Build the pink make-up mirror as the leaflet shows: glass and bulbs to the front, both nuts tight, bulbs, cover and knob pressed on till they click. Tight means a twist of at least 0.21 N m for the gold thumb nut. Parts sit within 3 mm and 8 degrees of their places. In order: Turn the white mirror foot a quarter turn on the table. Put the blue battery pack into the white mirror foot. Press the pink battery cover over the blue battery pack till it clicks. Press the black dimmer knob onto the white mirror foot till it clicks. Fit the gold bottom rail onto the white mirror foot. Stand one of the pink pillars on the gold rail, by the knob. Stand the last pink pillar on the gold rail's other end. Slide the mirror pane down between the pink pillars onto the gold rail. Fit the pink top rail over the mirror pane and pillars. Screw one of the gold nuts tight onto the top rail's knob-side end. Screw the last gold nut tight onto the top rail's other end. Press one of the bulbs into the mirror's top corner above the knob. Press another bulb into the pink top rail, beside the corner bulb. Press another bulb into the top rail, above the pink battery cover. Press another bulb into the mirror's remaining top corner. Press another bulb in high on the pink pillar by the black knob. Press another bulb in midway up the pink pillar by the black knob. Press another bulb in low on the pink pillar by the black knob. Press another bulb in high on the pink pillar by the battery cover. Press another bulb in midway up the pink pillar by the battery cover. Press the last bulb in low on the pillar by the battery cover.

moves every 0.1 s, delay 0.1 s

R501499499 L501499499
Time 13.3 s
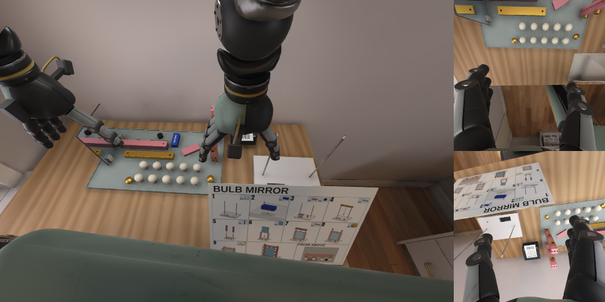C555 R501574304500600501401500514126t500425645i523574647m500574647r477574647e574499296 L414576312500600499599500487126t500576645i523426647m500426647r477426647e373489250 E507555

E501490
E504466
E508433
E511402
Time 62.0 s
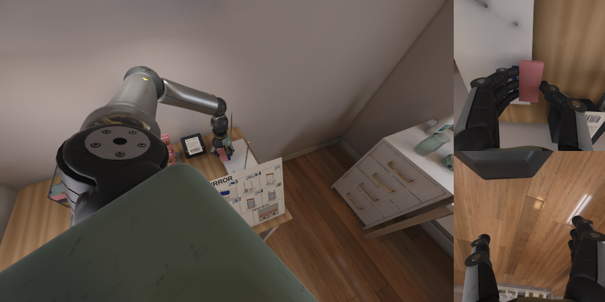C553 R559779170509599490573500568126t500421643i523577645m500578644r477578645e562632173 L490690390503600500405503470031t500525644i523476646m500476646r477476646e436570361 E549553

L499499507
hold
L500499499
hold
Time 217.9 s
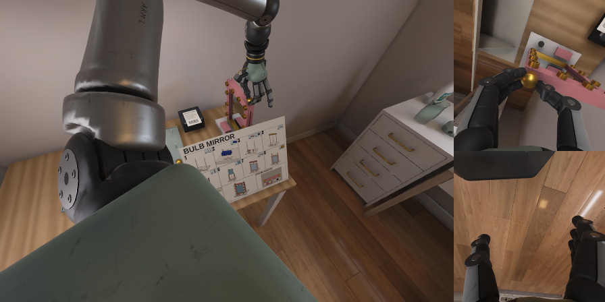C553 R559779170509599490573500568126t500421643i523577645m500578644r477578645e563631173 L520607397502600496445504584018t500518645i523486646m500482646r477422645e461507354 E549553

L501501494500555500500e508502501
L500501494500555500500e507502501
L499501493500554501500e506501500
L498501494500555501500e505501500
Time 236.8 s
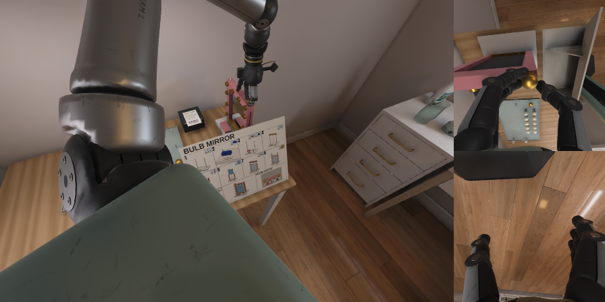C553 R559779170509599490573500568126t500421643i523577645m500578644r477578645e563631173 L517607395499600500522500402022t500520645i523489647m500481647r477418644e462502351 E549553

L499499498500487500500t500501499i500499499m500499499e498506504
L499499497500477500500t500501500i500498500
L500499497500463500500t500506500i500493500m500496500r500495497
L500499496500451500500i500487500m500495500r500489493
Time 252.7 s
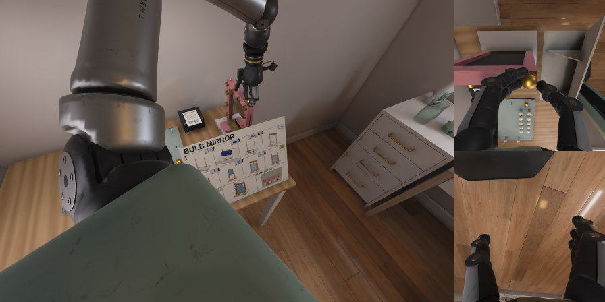C553 R559779170509599490573500568126t500421643i523577645m500578644r477578645e562631173 L517608395499600500531500405024t500522645i523488647m500480646r477414641e462502351 E549553

L499499497500462500500t500505500i500492500m500495500r500494497e494510507
L500500496500450500500i500488499r500489493
L501500497500444499500t500502500i500487499m500498500r500489492
L502499497500444500500i500494500m500501500r500491493
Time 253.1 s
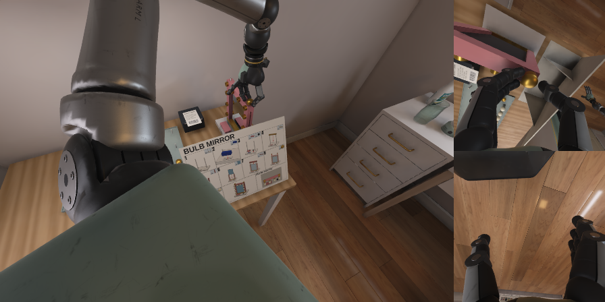C553 R559779170509599490573500568126t500421643i523577645m500578644r477578645e562632173 L517608394499600500576500435032t500525645i523481647m500475647r477408638e459506354 E549553

L503498498500443500500t500499500i500499500r500493494
L504499498500445500500r500493494e499513507
L503499499500445500500i500501500r500496496e499514507
L502499500500444500500r500497497
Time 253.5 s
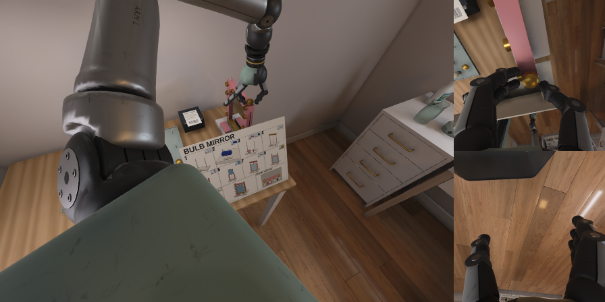C553 R559779170509599490573500568126t500421643i523577645m500578644r477578645e562632173 L518608393499600500599501513032t500526645i523476646m500476646r477400632e458510357 E549553

L503499500500444500500
L502499500500443500500
L501499501500443500500e503503501
L501499502500446499500e505498499
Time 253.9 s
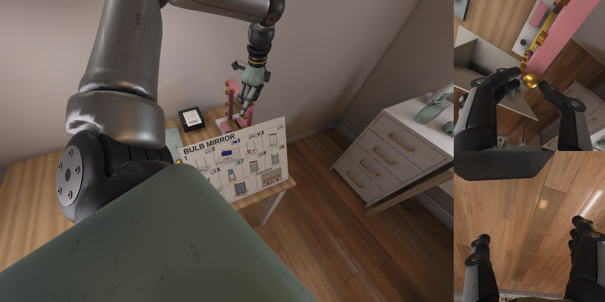C553 R559779170509599490573500568126t500421643i523577645m500578644r477578645e562631173 L520608394499600500555501583031t500525645i523476646m500476646r477398629e458514358 E549553

L501498502500455499500
L500499501500467500500
L499500500500482500500
hold
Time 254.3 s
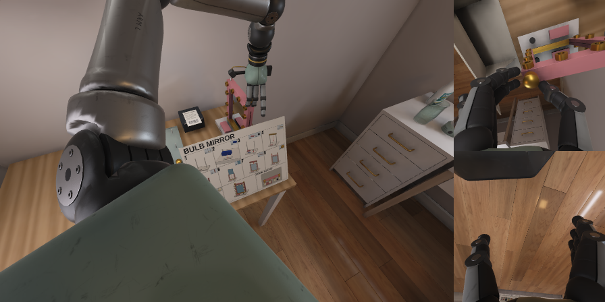C553 R559779170509599490573500568126t500421643i523577645m500578644r477578645e563631173 L520608395499600500491500600031t500525645i523476646m500476646r477397629e459514359 E549553

hold
hold
Lt500496500i500503500m500503500
L499499500t500495500i500504500m500505500
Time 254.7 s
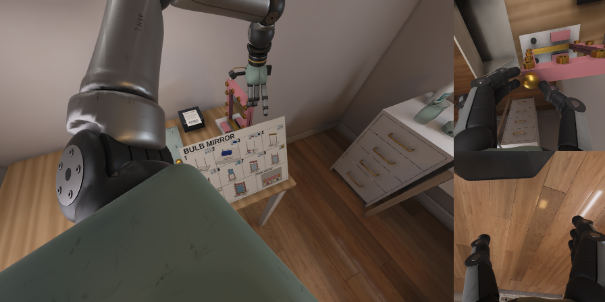C553 R559779170509599490573500568126t500421643i523577645m500578644r477578645e563631173 L520608395500600500486500599031t500525645i523476646m500476646r477397629e459515359 E549553

L499499500499500500500t500495500i500504500
Lt500501500i500504500m500505500
Li500504500m500505500
Li500504500m500501500
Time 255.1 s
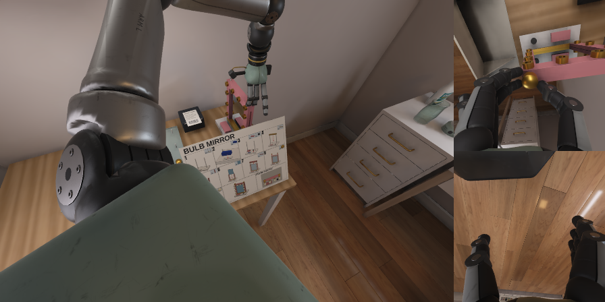C553 R559779170509599490573500568126t500421643i523577645m500578644r477578645e563631173 L520608395500600499486501599024t500523645i523481646m500481647r477397629e459515358 E549553

Li500504501m500499500
Li500504501
Li500505500
Li500506500
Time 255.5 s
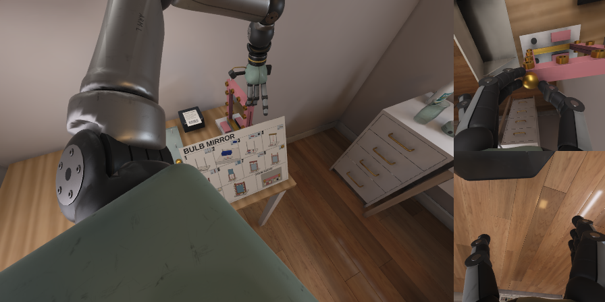C553 R559779170509599490573500568126t500421643i523577645m500578644r477578645e563631173 L520608395500600499486501599025t500524645i523486647m500481647r477397629e459515359 E549553

Li500506500
Lt500499500i500501500m500501500
Lt500488496i500508496m500509497r500503502
Lt500479492i500515492m500516494r500506505
Lt500482493r500506505
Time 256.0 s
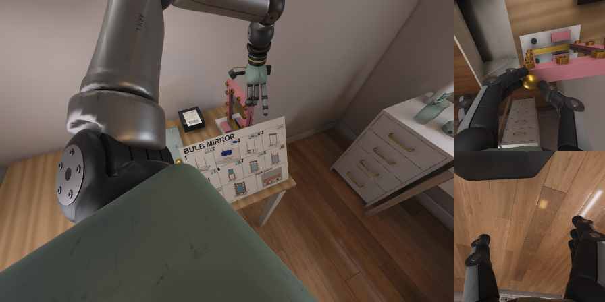C553 R559779170509599490573500568126t500421643i523577645m500578644r477578645e563631173 L520608395499600499486501599022t500522645i523490647m500482647r477398630e459515359 E549553

Lt500481492i500513494m500516494r500506505
Lr500506505
Lt500481492i500513494m500517493r500507505
Lr500507504
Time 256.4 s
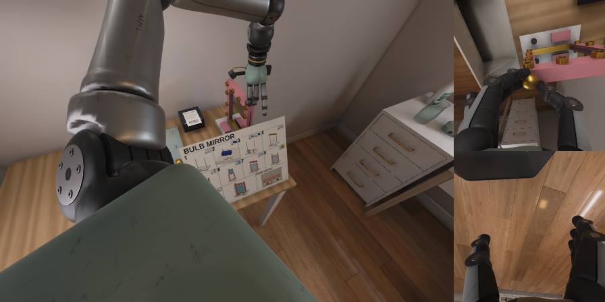C553 R559779170509599490573500568126t500421643i523577645m500578644r477578645e563631173 L520608395500600499486501599020t500520644i523492645m500483646r477406636e459515359 E549553

Lr500507504
Lr500507504
Lr500507504
Lr500507504
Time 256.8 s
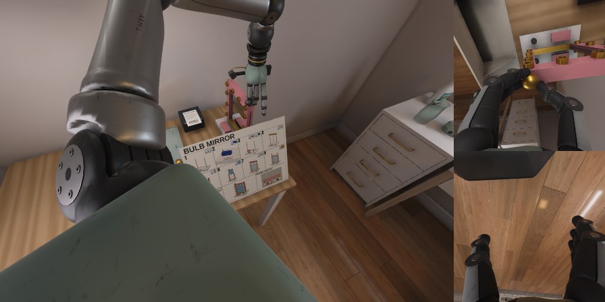C553 R559779170509599490573500568126t500421643i523577645m500578644r477578645e563631173 L520608395500600499486501599019t500520644i523492645m500483646r477414641e459515359 E549553

hold
L500498498501508500500
L500498497501523500500
L500498497500525500500
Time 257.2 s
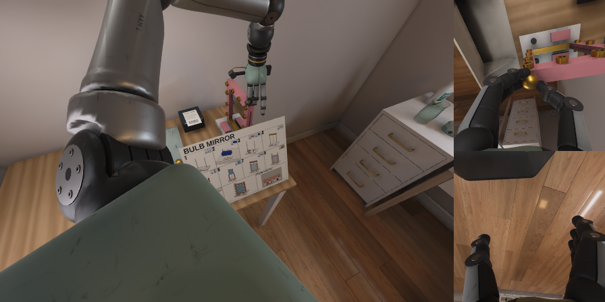C553 R559779170509599490573500568126t500421643i523577645m500578644r477578645e563631173 L520608395500600499491501600019t500520644i523492645m500483646r477421645e459514358 E549553

L500498498500514500500
hold
hold
L499498498500517500500t500476489i500515493m500521491r500501500
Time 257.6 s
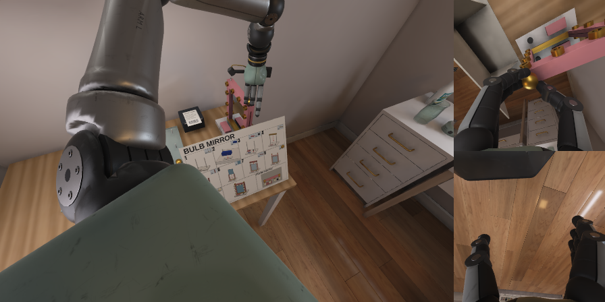C553 R559779170509599490573500568126t500421643i523577645m500578644r477578645e563631173 L520608395500600499514501599019t500520644i523492645m500483646r477421645e459513358 E549553

L499498497501532500500t500474487i500517492m500523490
L499498498501524500500t500475488r500501500
Lt500481492i500511495m500518493r500502501
L500498499500501500500r500501500
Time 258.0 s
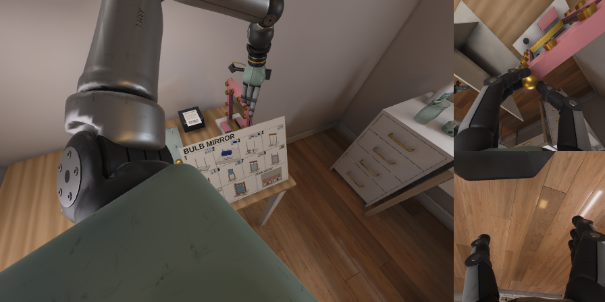C553 R559779170509599490573500568126t500421643i523577645m500578644r477578645e563631173 L520608395499600499543501590019t500520644i523493645m500483646r477422645e459511357 E549553

Lt500480491i500512494m500519492
L499498498500503500500t500476488i500516492m500523490r500499500
L499498498501517500500t500473487i500518491m500525489
L498498498501530500500t500475488i500516492m500523490
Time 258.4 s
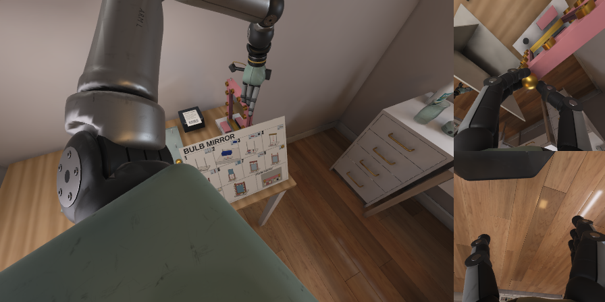C553 R559779170509599490573500568126t500421643i523577645m500578644r477578645e563631173 L520608395499600499545501589019t500520644i523493645m500483646r477423645e460511357 E549553

L499498498500523500500t500481492i500511495m500519492r500502500
Lr500501500
Lt500478490i500513494m500521491
Lt500476489i500515493m500523490
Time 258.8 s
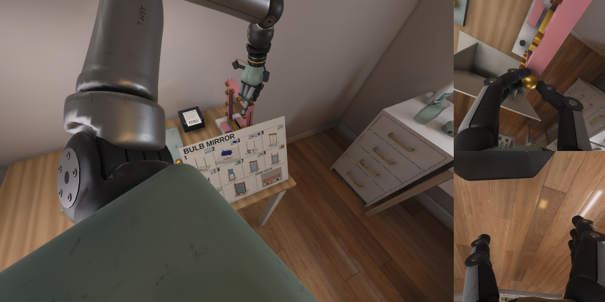C553 R559779170509599490573500568126t500421643i523577645m500578644r477578645e563631173 L519608394499600499569502572019t500520644i523493646m500483646r477424646e461509356 E549553

L499498499501503500500t500473487i500517492m500525489r500499500
L498498498501518500500
L498498498500530499500
L498498499500522499500t500476488i500515493m500524489
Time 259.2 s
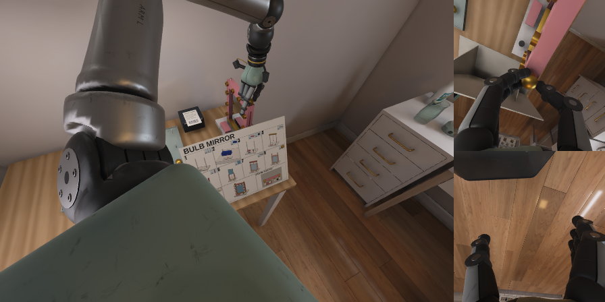C553 R559779170509599490573500568126t500421643i523577645m500578644r477578645e563631173 L519608394499600499577501564019t500519644i523493645m500483646r477422645e461508355 E549553

L499498499501509500500t500478490i500513494m500522491r500501500
Lt500480491i500511495m500520492
Lt500477490i500513494m500522491
Lt500475488i500516493m500525489r500499500
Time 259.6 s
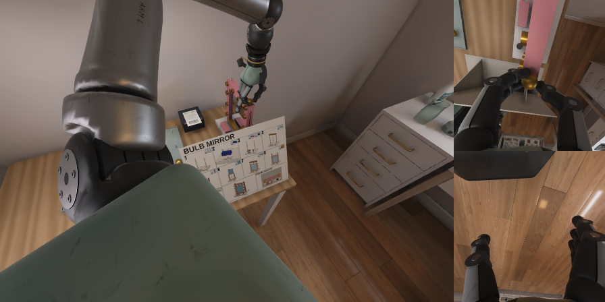C553 R559779170509599490573500568126t500421643i523577645m500578644r477578645e563631173 L519608394499600499588501547019t500519644i523493646m500482646r477423645e461507354 E549553

Lt500473487i500517492m500526488
L499498499500506499500
L498498499500518499500e500499500
L498498499500519500500
L499498499500510500500
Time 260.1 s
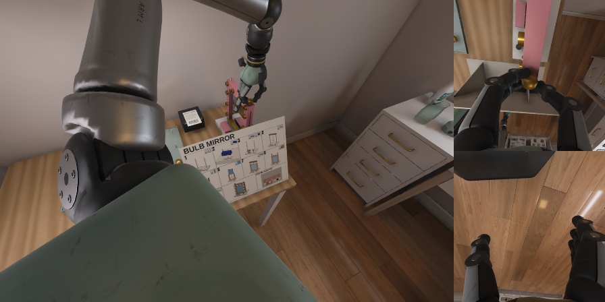C553 R559779170509599490573500568126t500421643i523577645m500578644r477578645e562631173 L519608394500600499595501533019t500519644i523494646m500483646r477422645e461506354 E549553

hold
hold
L499498499500512500500e500501500
L498498500501522500500e498503502
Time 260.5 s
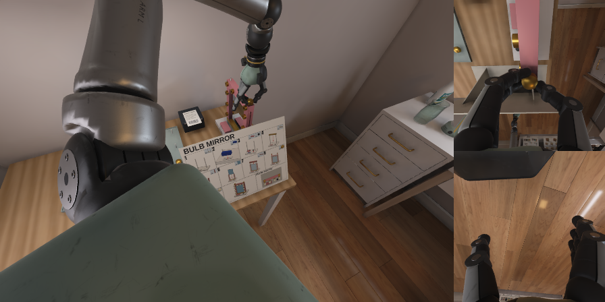C553 R559779170509599490573500568126t500421643i523577645m500578644r477578645e562632173 L519608394499600499596501528019t500519644i523494646m500483646r477422645e461506354 E549553

L498498500501516499500
L499498500
L499498500500501500500
hold
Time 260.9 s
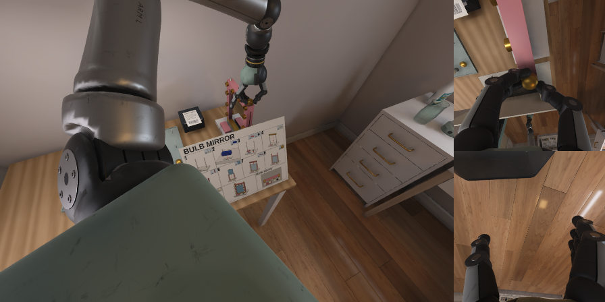C553 R559779170509599490573500568126t500421643i523577645m500578644r477578645e562632173 L518608394499600499600501508019t500519644i523494646m500483646r477422645e460507355 E549553

hold
L499498500500512499500
L499498500500522499500i500515492
L499498500501516500500
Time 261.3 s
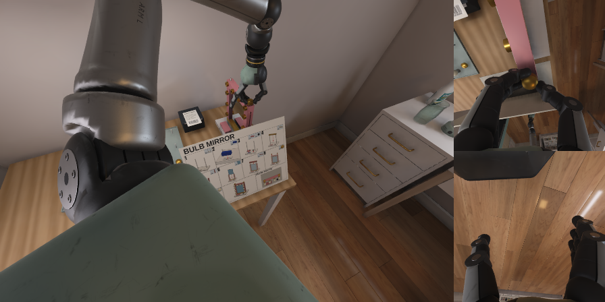C553 R559779170509599490573500568126t500421643i523577645m500578644r477578645e562632173 L518608394499600499600501501019t500519644i523494646m500482646r477422645e460507354 E549553

L499498500501506500500
hold
hold
L499498500500512499500e498506503
